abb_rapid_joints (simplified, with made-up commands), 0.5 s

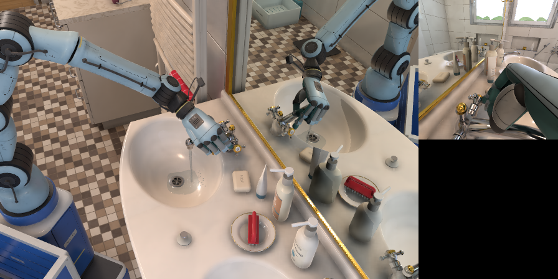R joints 56 5 17 103 95 -40 -30, 528 -657 925, 25 -53 -81, -68 -69 24, 0, tips 25 52 96, 21 56 148, 7 52 88, -12 48 79, -26 46 71. Camera -301 -926 1822, 66 26 -71, 38 -93 0
MoveAbsJ [56.5,5.2,17.4,103.5,95.4,-40.1,-30.0], v10, fine, tool0;
g_MoveTo 0.0;
Set_thumb [24.8,52.2,95.6];
Set_index [20.5,56.4,148.0];
Set_middle [6.9,51.8,88.1];
Set_ring [-11.6,47.9,78.8];
Set_little [-26.2,46.0,71.2];

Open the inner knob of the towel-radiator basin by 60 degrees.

MoveAbsJ [56.3,5.1,16.4,103.5,97.5,-40.4,-32.6], v10, fine, tool0;
Set_thumb [25.3,52.7,96.1];
Set_index [19.7,58.6,148.7];
Set_middle [6.9,51.8,88.0];
Set_ring [-11.6,47.9,78.9];
Set_little [-26.2,46.0,71.1];
